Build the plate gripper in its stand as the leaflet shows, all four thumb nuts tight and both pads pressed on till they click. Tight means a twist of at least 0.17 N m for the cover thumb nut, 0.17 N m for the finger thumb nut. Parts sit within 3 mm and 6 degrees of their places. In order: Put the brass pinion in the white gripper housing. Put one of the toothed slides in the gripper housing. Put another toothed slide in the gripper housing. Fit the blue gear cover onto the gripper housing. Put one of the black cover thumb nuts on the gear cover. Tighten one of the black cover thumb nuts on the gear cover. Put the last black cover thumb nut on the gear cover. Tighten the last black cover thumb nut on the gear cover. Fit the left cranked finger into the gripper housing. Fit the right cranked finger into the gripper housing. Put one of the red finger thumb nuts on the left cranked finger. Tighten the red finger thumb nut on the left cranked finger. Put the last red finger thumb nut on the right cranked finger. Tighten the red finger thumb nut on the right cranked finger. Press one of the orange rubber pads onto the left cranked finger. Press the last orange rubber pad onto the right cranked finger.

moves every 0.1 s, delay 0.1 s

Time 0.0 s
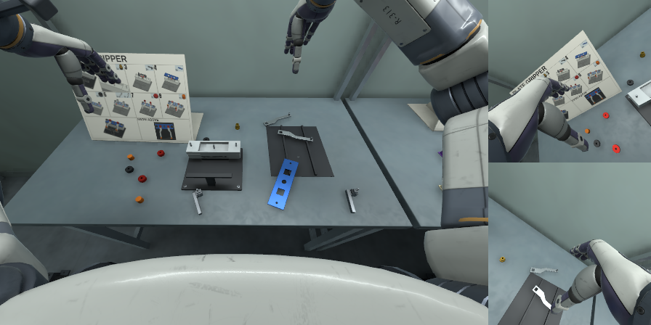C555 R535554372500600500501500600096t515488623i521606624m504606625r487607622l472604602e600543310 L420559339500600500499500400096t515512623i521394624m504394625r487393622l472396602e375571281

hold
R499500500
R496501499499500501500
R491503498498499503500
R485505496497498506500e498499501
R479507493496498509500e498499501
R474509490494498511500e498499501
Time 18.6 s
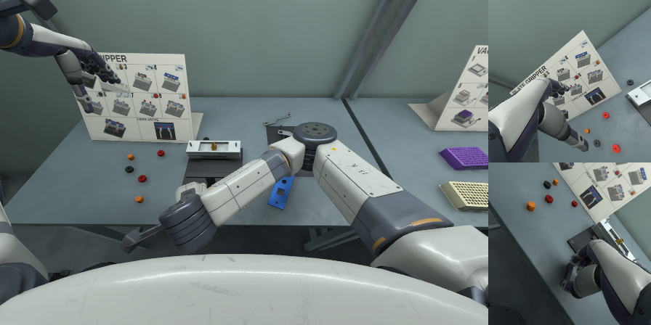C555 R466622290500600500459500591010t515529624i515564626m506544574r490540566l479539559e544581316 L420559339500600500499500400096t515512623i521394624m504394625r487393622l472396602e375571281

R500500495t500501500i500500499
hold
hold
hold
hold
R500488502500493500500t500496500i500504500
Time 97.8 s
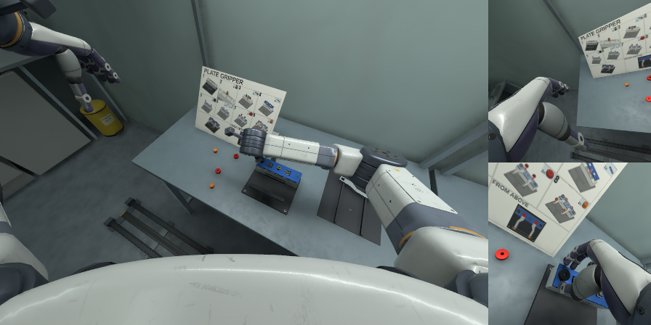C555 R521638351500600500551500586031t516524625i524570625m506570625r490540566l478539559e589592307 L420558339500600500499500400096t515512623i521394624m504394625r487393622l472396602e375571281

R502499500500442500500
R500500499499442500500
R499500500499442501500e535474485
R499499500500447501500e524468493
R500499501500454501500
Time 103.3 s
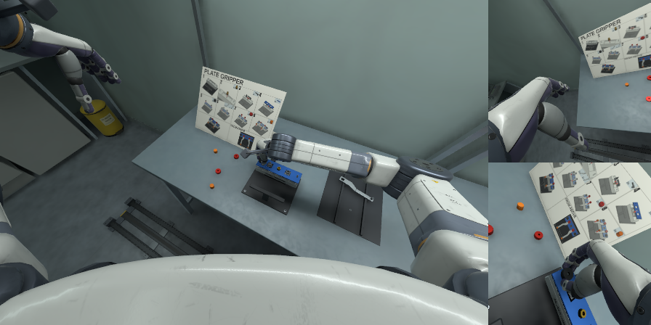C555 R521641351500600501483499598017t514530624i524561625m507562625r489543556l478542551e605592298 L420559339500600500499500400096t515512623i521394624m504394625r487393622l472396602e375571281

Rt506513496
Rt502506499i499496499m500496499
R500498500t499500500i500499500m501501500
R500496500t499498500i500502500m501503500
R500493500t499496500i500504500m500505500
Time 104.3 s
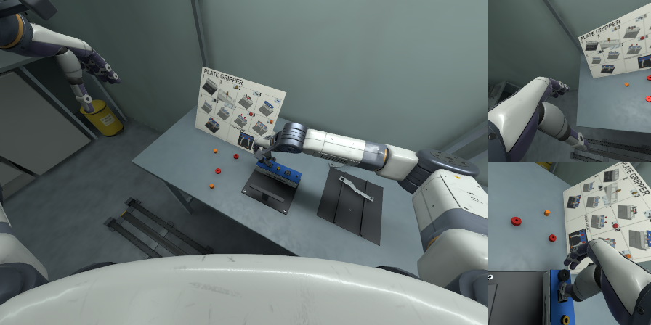C555 R520638351502600500440501580032t515523624i524570626m507570626r490541561l478539554e610585298 L420558339500600500499500400096t515512623i521394624m504394625r487393622l472396602e374571281

R501500500499457501500t500501500r500500502l500500503
R500500501499458501500r500500502
R499499501500458501500l500500502
R499500500500457500500r500500502
R499500500499455500500r500499501l501500501
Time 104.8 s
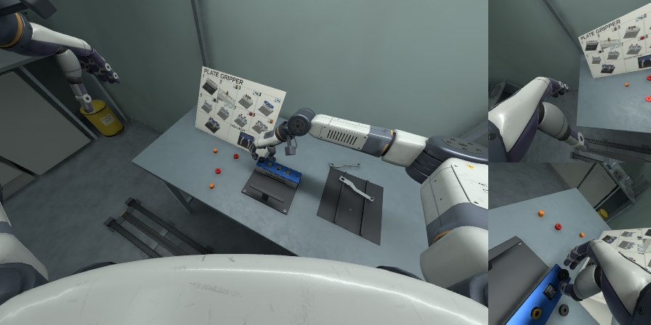C555 R521637351501600501402501518032t515524624i524570626m507570626r490541565l478539559e610577301 L420558339500600500499500400096t515512623i521394624m504394625r487393622l472396602e375571281

R499500500499450500500
R499500500499446500500
R499500500500443500500e452499526
R499501500500442500500
R500501500500442499500e446487524
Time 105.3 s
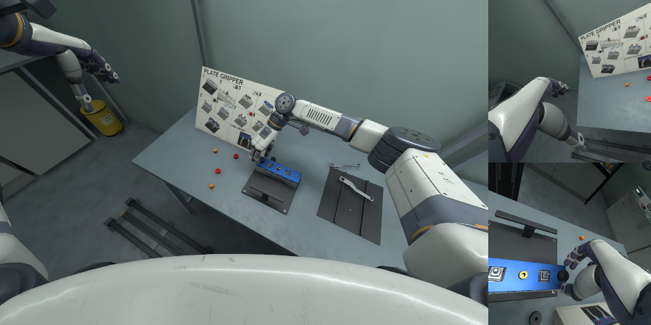C555 R520637351500600501425501434031t515524624i524570626m507570626r490540566l479539559e594579310 L420558339500600500499500400096t515512623i521394624m504394625r487393622l472396602e374571281

R500504499499442498500
R500506500500456498500
R500510500500477499500
R502509501
R502505500
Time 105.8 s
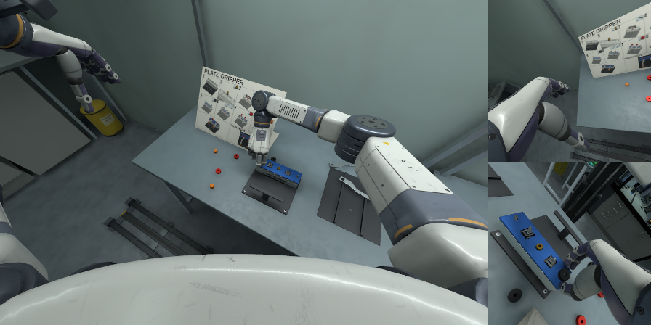C555 R520640351500600500486500401031t515524624i524570626m507570626r490540566l479539559e573577318 L420559339500600500499500400096t515512623i521394624m504394625r487393622l472396602e375571281

hold
hold
hold
Rt500505500i500494500m500494500
hold
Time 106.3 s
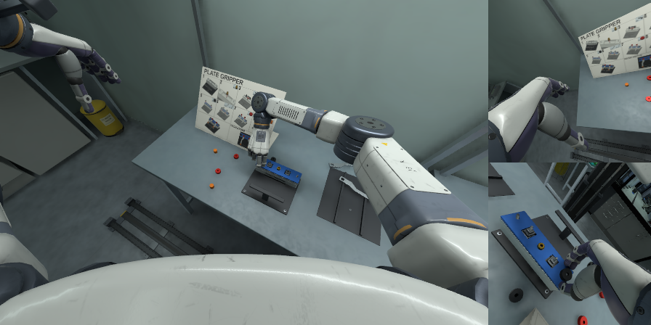C555 R520641351500600500486500401031t515524624i524570626m507570626r490540566l479539559e573577318 L420559339500600500499500400096t515512623i521394624m504394625r487393622l472396602e375571281

Rt500505500i500494500m500494500
Rt500500499i500494500m500494500
Rt500499500i500494500m500494500
Rt500501500i500498500m500499500
Rt501511498i499496498m499497498r500500499l500500499
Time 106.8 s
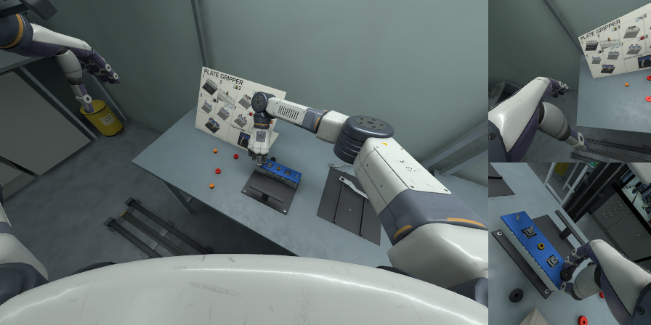C555 R520641350500600500486500401021t515526624i524562626m507562626r490540566l479539559e572577318 L420559339500600500499500400096t515512623i521394624m504394625r487393622l472396602e375571281

Rt502521494i499492497m499493496r500500497l500500497
R500501501500504500500t503525492i498489496m499490495l501500497
R500500500500517500500t503523492r500500497e514498498
R501500499500530500500t503519494r500500497l501501498
R501500499500536500500t504517495m500493497l501500498
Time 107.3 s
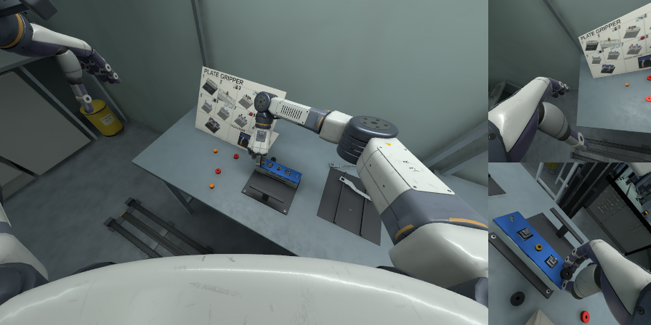C555 R521641351501600501465501406016t513530624i524561625m506561625r490540562l479539556e578577317 L420558339500600500499500400096t515512623i521394624m504394625r487393622l472396602e375571281

R500500499500536501500t505519494m500491497r500500497l500500498
R500500500500531501500t506522493i498490496m500490496r500501497l500500498
R500500500500525501500t507523492i498489496l500500498
R499500500500517500500t509523492m499488495r500501498l500501498
R499500500500511500500r500501498
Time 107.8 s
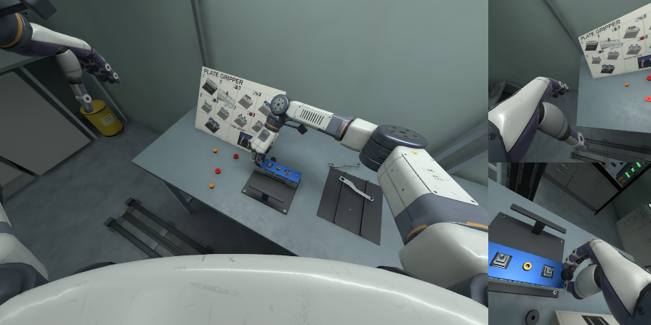C555 R521641351500600500427500432016t510530624i524560625m507562625r490541558l479540553e589580313 L420558339500600500499500400096t515512623i521394624m504394625r487393622l472396602e374571281

R499500500500508500500e507497498
R499500500501508500500t511523493r500501499l500501499
R499500500501508500500
R500500500500507500500
R500500501500507500500t511523492r500501499
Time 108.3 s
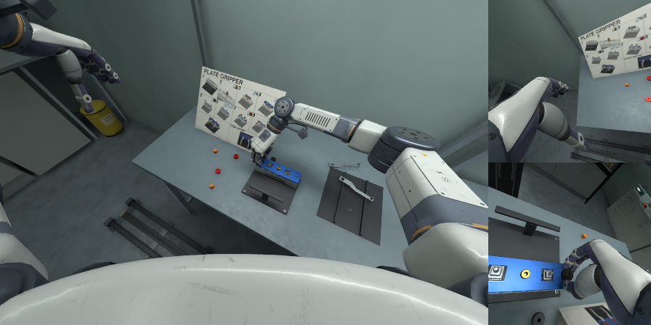C555 R521641350501600501418501443016t511530624i524559625m506561625r490542557l478541551e593579311 L420558339500600500499500400096t515512623i521394624m504394625r487393622l472396602e374571281

R500500501500508500500
R500500500500508501500
R500500500500508501500
R500500501500508500500t512523492l500501500
R499500501500508500500
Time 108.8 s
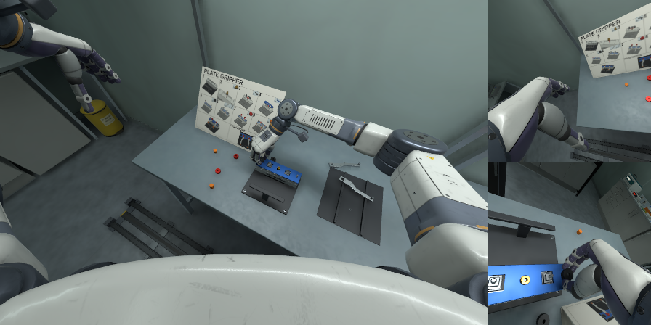C555 R521641350500600500411500454016t511530624i524560625m506562625r490543556l478541551e596580309 L420558339500600500499500400096t515512623i521394624m504394625r487393622l472396602e374571281

R500500500500499500500
hold
hold
R500500500500501500500
hold
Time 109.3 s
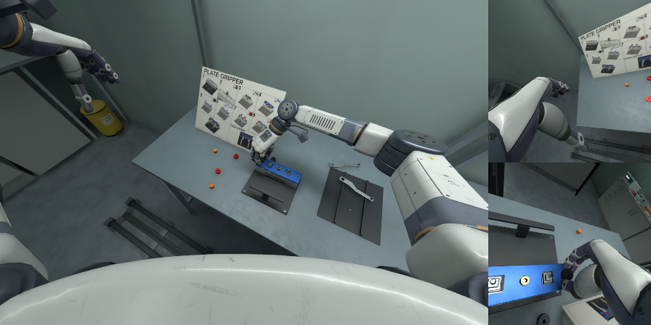C555 R521641350500600500411500454016t514530624i524560625m506562625r490543556l478542551e597580309 L420558339500600500499500400096t515512623i521394624m504394625r487393622l472396602e375571281

hold
R499500500500510500500
R499500500500521500500
R499499500500519501500
R499499500500510501500
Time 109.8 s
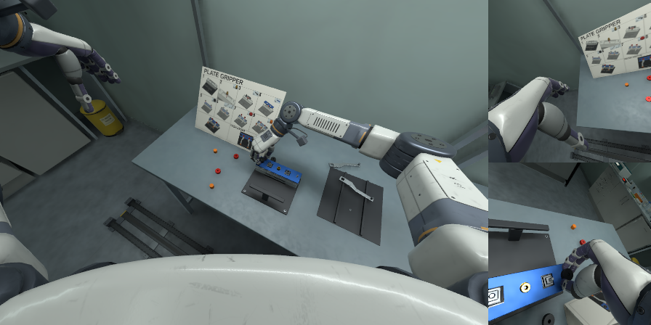C555 R521641350500600500405500470016t513530624i524560625m506562625r490543556l478542551e600580307 L420558339500600500499500400096t515512623i521394624m504394625r487393622l472396602e374571281

Rt512523491
hold
hold
Rt507515496i498494498m500493497
R499497501t501503500i500499500m500499500
R499495501t500498500i500502500m500502500
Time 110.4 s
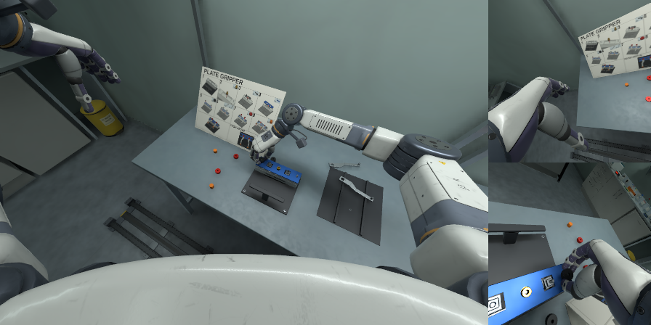C555 R520641350500600500404500474017t513529624i524560625m506562626r490543556l478542551e602580306 L420558339500600500499500400096t515512623i521394624m504394625r487393622l472396602e374571281

R499493501t501497500i500504500m500504500
R500490500500500499500t501494500i500508500m500508500r500499501l500499501
R501490499t502495500i500509500r500497503l500500503
R501493499t501498500i500506500m500504500r500498506l500499504
Rt501500500r500499504l501498506
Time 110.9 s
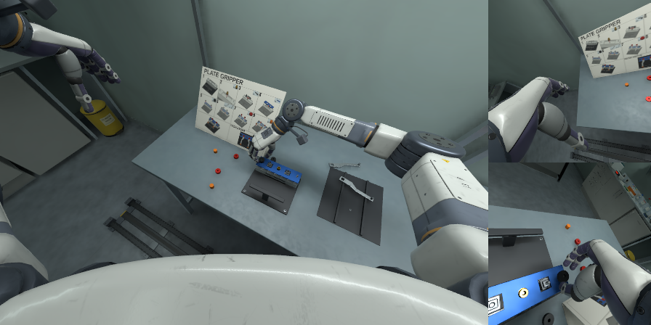C555 R520637350500600500403500474032t514522624i524569625m506570626r490541558l478542553e602579306 L420558339500600500499500400096t515512623i521394624m504394625r487393622l472396602e375571281

Rt501501500r500500503l501499503
Rr500500502l500500502
Rr500500502l500500502
R501494501500504500500r500500502e504495499
R502483502500511501500r500500502e511487497
R504480504500522500500r500500502l501499501
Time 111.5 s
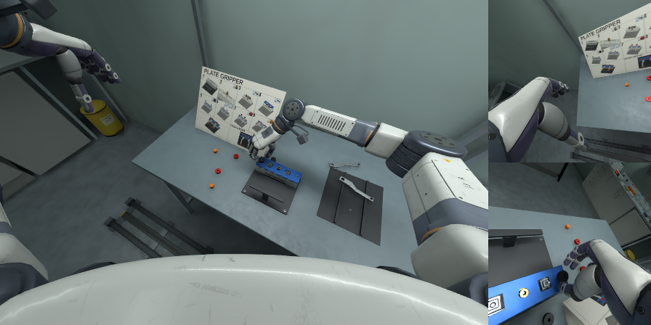C555 R521636350500600500403500476032t515523624i524570625m506570626r490540563l478540558e603578306 L420558339500600500499500400096t515512623i521394624m504394625r487393622l472396602e375571281

R506490505500534500500r500500502
R508500506500542500500
R509504506500544501500
R508503506500543501500
R507504505500543501500e509503491
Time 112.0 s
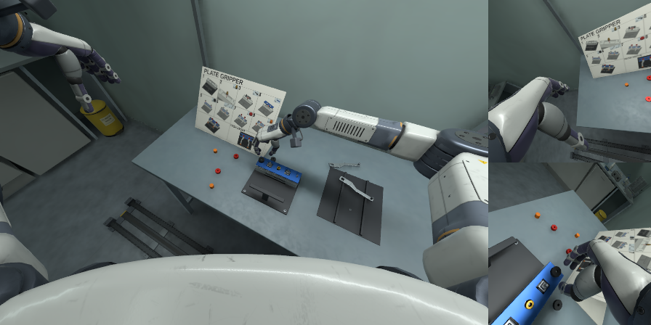C555 R524632354500600500408500540032t515523624i524570625m506570626r490540566l479539560e614571299 L420558339500600500499500400096t515512623i521394624m504394625r487393622l472396602e374571281

R506504506500543500500
R507504506500544500500
R508503507500546500500
R509504508500547500500
R508504508500547500500
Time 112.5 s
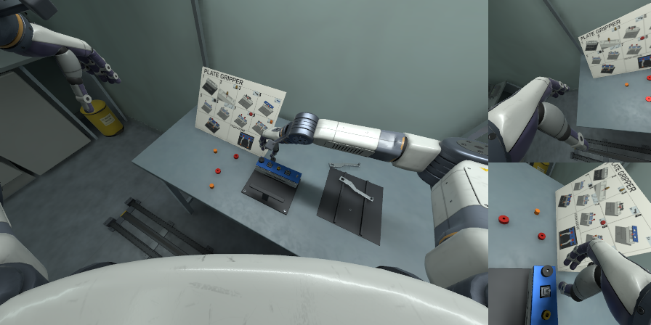C555 R528634356499600500454500589032t515523624i524570625m506570626r490540566l479539560e614576298 L420559339500600500499500400096t515512623i521394624m504394625r487393622l472396602e374571281

R508505507500547499500e475515514
R508504507500547499500e471514516
R508504507499546499500e468512517
R508504507499546499500e465514516
R508505506499547499500e463515514
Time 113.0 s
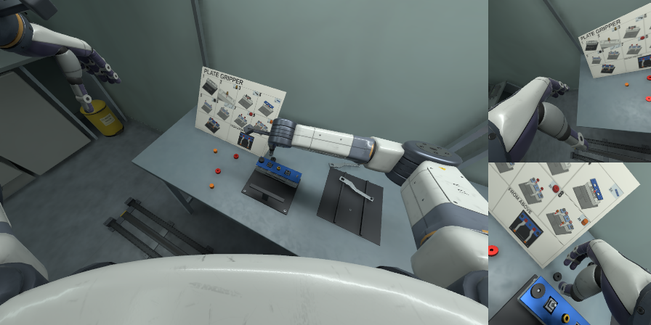C555 R532635360498600501532500595032t515523624i524570625m506570626r490540566l479539560e602584304 L420558339500600500499500400096t515512623i521394624m504394625r487393622l472396602e375571281

R509505506499547499500e462515512
R508505506499546499500e464510511
R507508505498543499500e468500513
R505517503499531499500e477493512
R504522503499518499500e487493507
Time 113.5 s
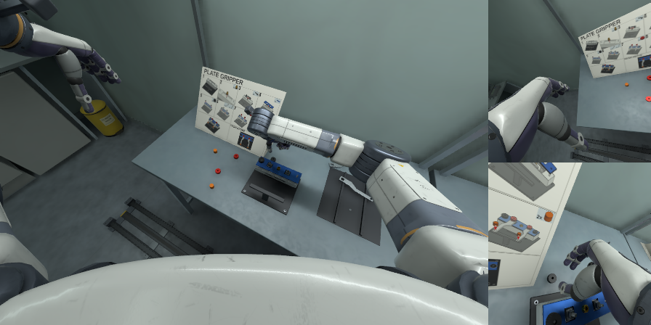C555 R536638364499600500592501538032t515523624i524570625m506570626r490540566l479539560e583588312 L420558339500600500499500400096t515512623i521394624m504394625r487393622l472396602e375571281

R502516501500508500500e494497503
R501506500
hold
hold
R500512499
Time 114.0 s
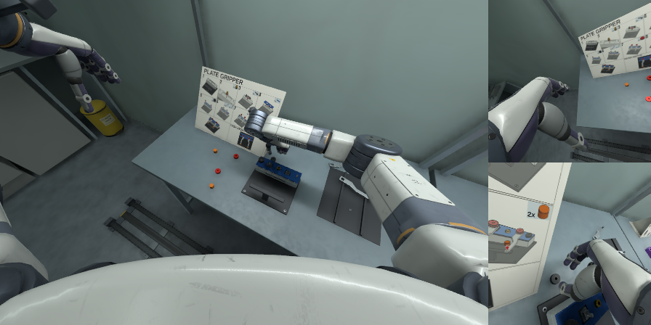C555 R537644364500600500596500528032t515523624i524570625m506570626r490540566l479539560e581587312 L420558339500600500499500400096t515512623i521394624m504394625r487393622l472396602e374571281

R500524499
R501528499
R500522500500499500500
R500519499
R500517499
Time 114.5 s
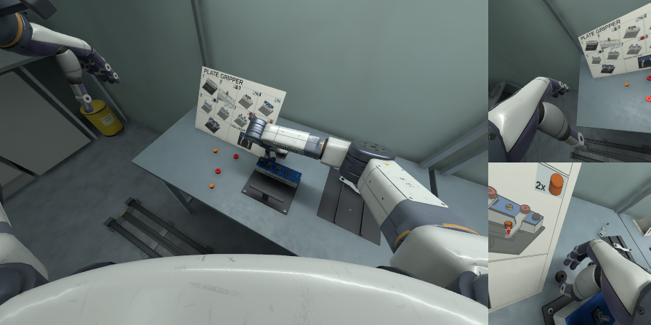C555 R537653364500600500596500528032t515523624i524570625m506570626r490540566l479539560e580591311 L420558339500600500499500400096t515512623i521394624m504394625r487393622l472396602e374571281

R500511500
hold
R500500500
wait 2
Rt500505500i499495500m500495500
hold
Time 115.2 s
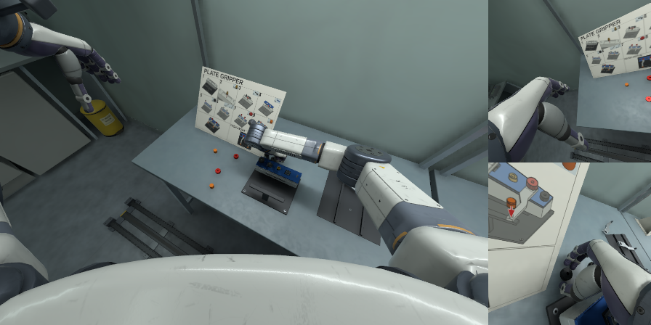C555 R537658363500600500596500529032t515523624i524570625m506570626r490540566l479539560e579593310 L420558339500600500499500400096t515512623i521394624m504394625r487393622l472396602e375571281

Rt500505500i500495500m500494500
Rt500504500i500495500m500494500
Rt500504500i500495500m500494500
Rt500499500i499500500m500494500
Rt500504499i500498499m500499499
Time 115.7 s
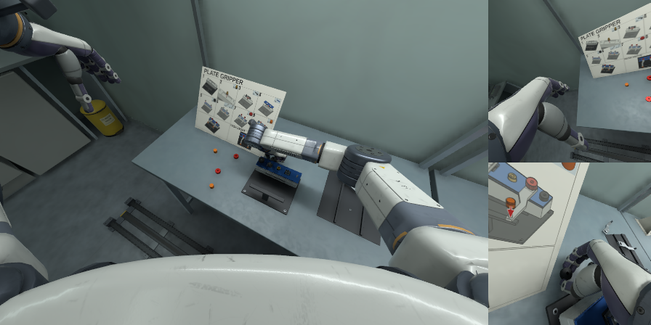C555 R537658363500600500596500529020t515528625i524564626m506562626r490540566l479539560e579593310 L420558339500600500499500400096t515512623i521394624m504394625r487393622l472396602e375571281

Rt501510497i499496499m500497498r500500498l500500498
Rt501515496i499494498m500496497r500500497
Rt501511497i499495499m500496498l501500497
R500499500i499494498m500496498r500500497
R500496500r500500497l501501497
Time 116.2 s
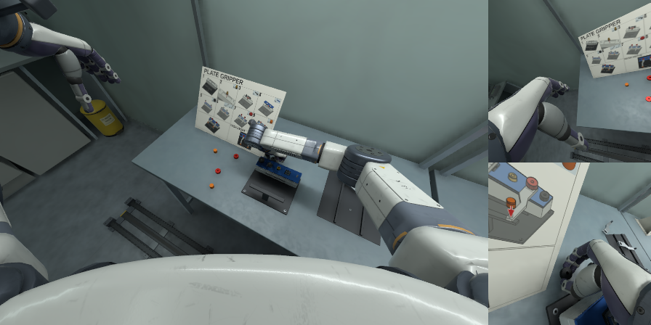C555 R537658363500600500596500529018t515530624i523563625m506561625r490540563l479539557e579593310 L420558339500600500499500400096t515512623i521394624m504394625r487393622l472396602e375571281

R500486500e503491504
R501470500500498500500r500500497l500500498e508484506
R502465498500489500500l500500498e518481503
R504472493500475500500r500501497l500500498e531481497
R506484489500464500500t501511497m500495498l500501498
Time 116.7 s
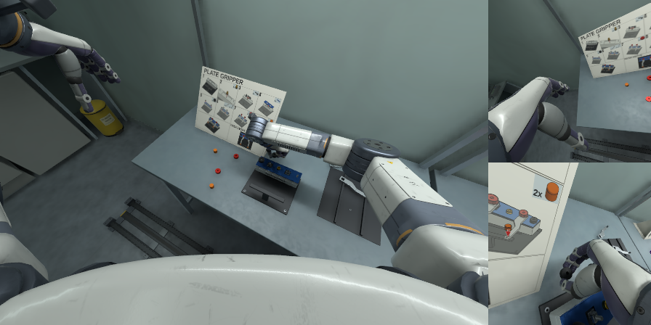C555 R537648363500600500594500534018t515530624i523563625m506561625r491540559l479540554e583588311 L420558339500600500499500400096t515512623i521394624m504394625r487393622l472396602e375571281

R508491488500459500500r499501498
R507494488500459500500t501513497i499493498r499501499l500501499
R507494488500459500500t502514496i499492498m499494498l500501499e542481482
R506494488500459500500r500502499
R506494489500459500500
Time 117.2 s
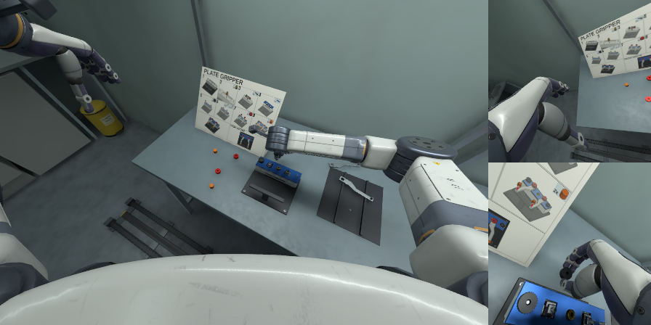C555 R540643357500600500552500586017t515530624i523563625m506561625r490541557l478541552e603580305 L420558339500600500499500400096t515512623i521394624m504394625r487393622l472396602e374571281

R506495489499459500500m500495498
R507494489500459501500e534480474
R507494489500460501500
R507494488500459501500
R507494489499459501500
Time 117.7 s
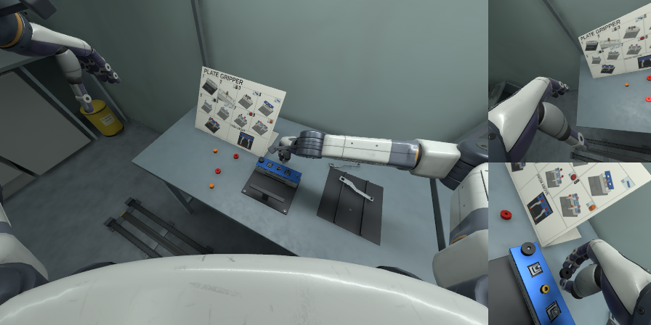C555 R543640352500600500483500598016t515530624i524564626m506560625r490543556l478542551e621571293 L420558339500600500499500400096t515512623i521394624m504394625r487393622l472396602e374571281

R507495489499459501500e515475486
R507495490500461501500e508473493
R506495492500465500500
R506495493500468500500
R506495492500467500500
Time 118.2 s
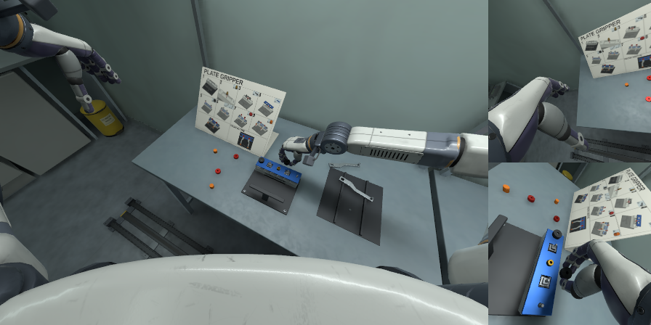C555 R547638346501600500424500565016t515530624i524564626m506560625r490543556l478542551e628560286 L420559339500600500499500400096t515512623i521394624m504394625r487393622l472396602e374571281

R506495492500466501500e501508498
R505495491499464501500e499514500
R505495489499462500500e495511506
R505494489500460500500e492507510
R506495488500458500500e489505514
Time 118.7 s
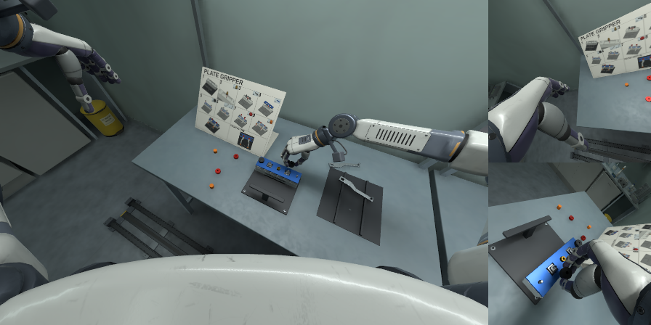C555 R549635341500600500401500511016t515530624i524564626m506560625r490543556l478542551e628562286 L420558339500600500499500400096t515512623i521394624m504394625r487393622l472396602e374571281

R506494489500458500500t501513496i499490497m500496498e487503516
R506495489500458500500e485501518
R507494489500458500500e484501518
R507495488499459499500e483497519
R506498489499463499500
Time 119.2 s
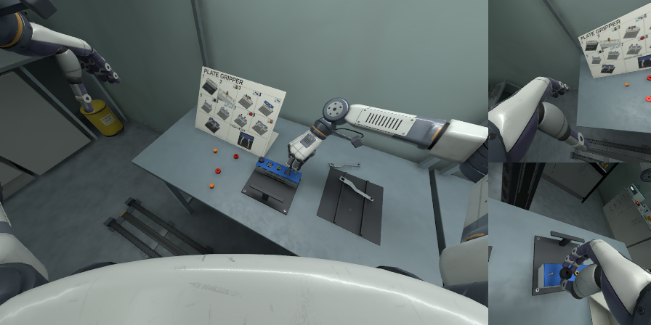C555 R553632335499600501419499442016t515530624i524563625m506560625r490543556l478542551e622563293 L420558339500600500499500400096t515512623i521394624m504394625r487393622l472396602e374571281

R505502492500469499500
R504504495500479499500
R502503498500490499500
hold
hold
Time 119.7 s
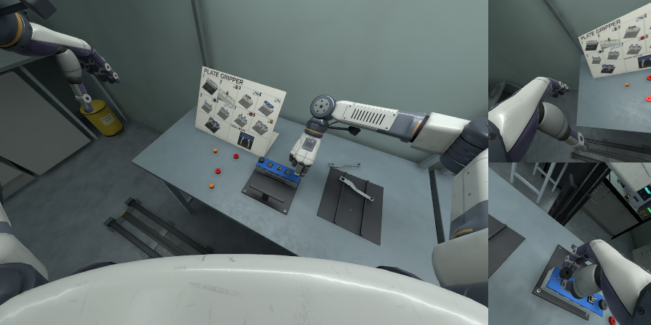C555 R555632332499600500452500412016t515530624i525563625m506560625r490543556l478542551e616563299 L420558339500600500499500400096t515512623i521394624m504394625r487393622l472396602e375571281

hold
R498506501
R498512502500500499500
R498513501
R500510501
R500508500
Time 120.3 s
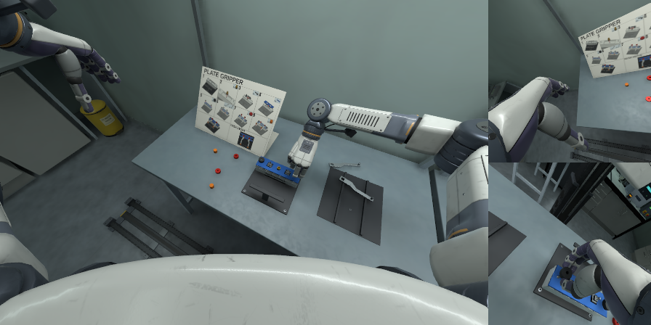C555 R554635332500600500453500412016t515530624i525563625m506560625r490543556l478542551e615565300 L420558339500600500499500400096t515512623i521394624m504394625r487393622l472396602e375571281

R500507500
R500505500t502513496m500496499
R500504500
R500503500
hold
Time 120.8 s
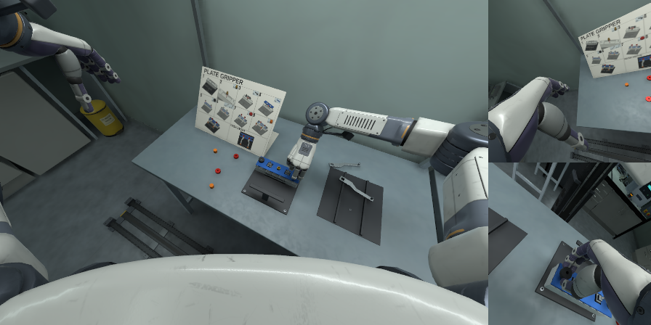C555 R554638332500600500452500412016t515530624i525563625m506561625r490543556l478542551e615567300 L420558339500600500499500400096t515512623i521394624m504394625r487393622l472396602e375571281

hold
hold
R500502500t503513497i497490497
R500503500500504500500
R500503499500523500500e514499487
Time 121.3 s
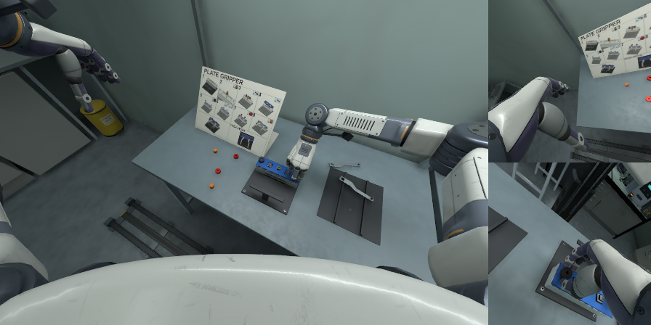C555 R554639332500600500452500412017t515530624i524563625m506560625r490543556l478542551e614567300 L420558339500600500499500400096t515512623i521394624m504394625r487393622l472396602e375571281

R501502498500544500500
R502501498501556500500e535496463
R502500498501558501500t502515496i499491497m500498499
R501500498501558501500
R501500498500557501500e525491463
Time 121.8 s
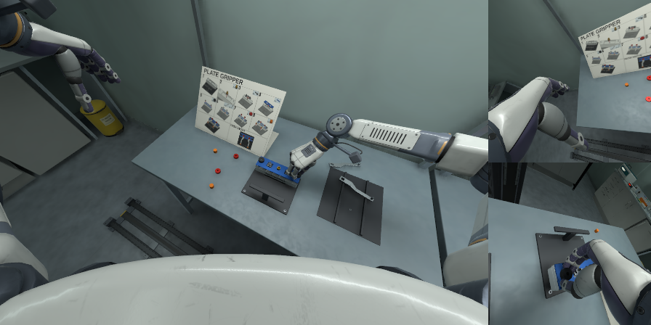C555 R555640332501600500404501473017t513529624i523562625m506561625r490543556l478542551e626566287 L420558339500600500499500400096t515512623i521394624m504394625r487393622l472396602e374571281

R500500498500549501500
R500500498500540500500t506515496m500496499
R500500498500535500500
R499500498500534500500
R499500498501533500500
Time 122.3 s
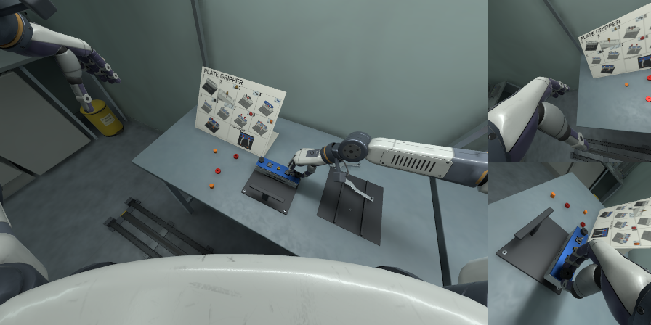C555 R555640332501600499415501552017t513530624i523563625m506561626r490543556l478542551e635562273 L420558339500600500499500400096t515512623i521394624m504394625r487393622l472396602e374571281

R499501498501533500500
R499501498500533500500
R499501498500537500500
R499500498500543500500t507514496m500495498
R499500499501548500500
